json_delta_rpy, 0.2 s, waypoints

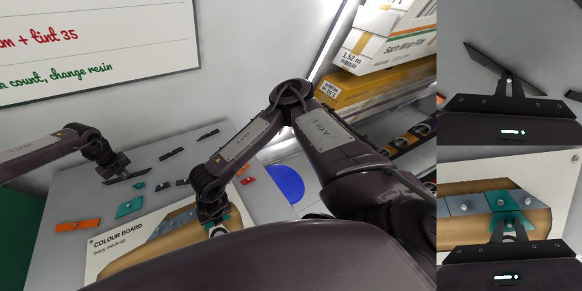R 255 -43 22, 0 -1 -100, 14 -99 1, 24. L 544 308 10, 0 0 -100, 56 -83 0, 11. Base. Camera 128 -19 642, 58 -17 -79, -28 -96 0

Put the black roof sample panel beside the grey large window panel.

{"right": {"position": {"x": 0.5, "y": -0.1, "z": 1.3}, "rotation": {"roll": -0.1, "pitch": -0.1, "yaw": 0.0}}, "left": {"position": {"x": 0.0, "y": 0.1, "z": 1.4}, "rotation": {"roll": 0.1, "pitch": -0.1, "yaw": 0.0}, "grip": 0.00}, "base": {"forward": -0.1, "left": 0.2, "turn_left": 0.0}}
